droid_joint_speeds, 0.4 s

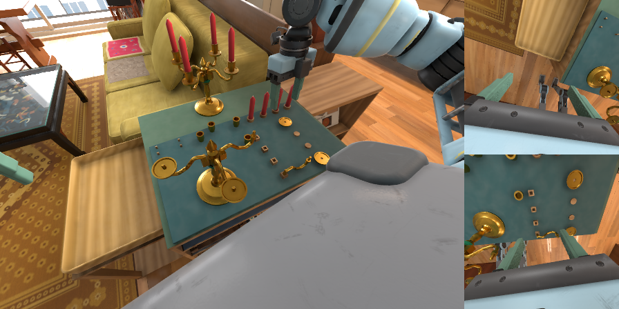R joints 127 67 -85 104 99 -105 38, 465 -384 235, -13 0 -99, 2 -100 0, 72. L joints 130 47 -76 109 -78 107 -116, 473 225 306, 0 0 -100, 0 -100 0, 110. Torso joints 343. Base. Head -32 54. Camera 197 -39 533, 50 -31 -81, -53 -85 0

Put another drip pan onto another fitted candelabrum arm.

[-0.15, 0.07, -0.05, -0.56, -0.28, 0.28, -0.68, 0.35, -0.01, 0.00, -0.01, 0.00, -0.01, -0.01, 0.00, 0.00, 0.004, 0.000, 0.000, 0.000, 0.00, 0.00]
